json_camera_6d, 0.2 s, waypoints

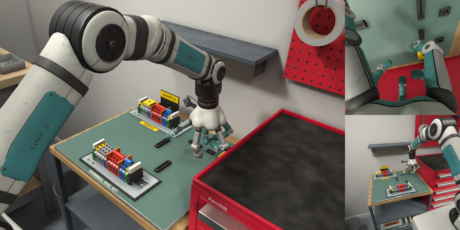R 105 100 964, 3 87 49, 94 14 -31, 102, tips 0 -123 124, 35 -11 147, 16 22 108, -16 22 108, -35 -11 147. Base. Camera 650, 3 -86 -50
{"arm": {"position": [0.105, 0.100, 0.964], "rotation": [0.335, -0.475, 0.814, 0.942, 0.140, -0.307], "gripper": 0.102, "thumb": [0.000, -0.123, 0.124], "index": [0.035, -0.011, 0.147], "middle": [0.016, 0.022, 0.108], "ring": [-0.016, 0.022, 0.108], "little": [-0.035, -0.011, 0.147]}, "base": [0.000, 0.000, 0.000]}

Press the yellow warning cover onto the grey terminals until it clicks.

{"arm": {"position": [0.178, 0.113, 0.995], "rotation": [0.665, -0.403, 0.629, 0.745, 0.294, -0.599], "gripper": 0.102, "thumb": [0.000, -0.123, 0.124], "index": [0.035, -0.011, 0.147], "middle": [0.016, 0.022, 0.108], "ring": [-0.016, 0.022, 0.108], "little": [-0.034, -0.011, 0.146]}, "base": [0.000, 0.000, 0.000]}
